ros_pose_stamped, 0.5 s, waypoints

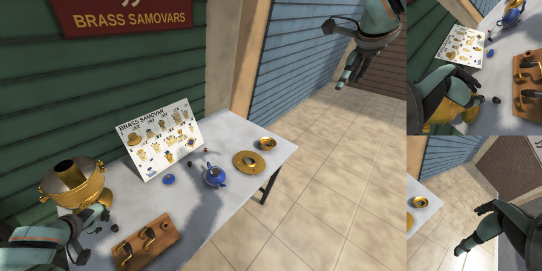R 519 -440 534, 1 0 -100, 50 -87 1, 81, tips 13 -10 103, 18 89 104, 3 90 105. L 384 269 167, 12 5 -99, -96 25 -11, 15, tips 11 -20 104, 18 -49 106, 4 -48 105. Base. Camera 130 -9 693, 77 -9 -63, -10 -99 1
right_pose: {position: {x: 0.5195, y: -0.4402, z: 0.5343}, orientation: {x: 0.966, y: 0.259, z: 0.003, w: 0.002}}
right_gripper: {position: 0.0806}
right_thumb: {thumb_x: 0.0126, thumb_y: -0.0104, thumb_z: 0.1033}
right_index: {index_x: 0.0178, index_y: 0.0890, index_z: 0.1043}
right_middle: {middle_x: 0.0034, middle_y: 0.0896, middle_z: 0.1053}
left_pose: {position: {x: 0.3842, y: 0.2694, z: 0.1669}, orientation: {x: -0.614, y: 0.787, z: -0.019, w: 0.063}}
left_gripper: {position: 0.0153}
left_thumb: {thumb_x: 0.0114, thumb_y: -0.0203, thumb_z: 0.1037}
left_index: {index_x: 0.0181, index_y: -0.0487, index_z: 0.1061}
left_middle: {middle_x: 0.0038, middle_y: -0.0478, middle_z: 0.1053}
base: {forward: 0.0000, left: 0.0000, turn_left: 0.000}

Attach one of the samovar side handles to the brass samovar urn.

right_pose: {position: {x: 0.5196, y: -0.4404, z: 0.5342}, orientation: {x: 0.966, y: 0.259, z: 0.004, w: 0.002}}
left_pose: {position: {x: 0.3503, y: 0.2245, z: 0.1314}, orientation: {x: -0.355, y: 0.933, z: 0.027, w: 0.056}}
left_gripper: {position: 0.0157}
left_thumb: {thumb_x: 0.0114, thumb_y: -0.0205, thumb_z: 0.1037}
left_index: {index_x: 0.0181, index_y: -0.0486, index_z: 0.1061}
left_middle: {middle_x: 0.0038, middle_y: -0.0477, middle_z: 0.1053}
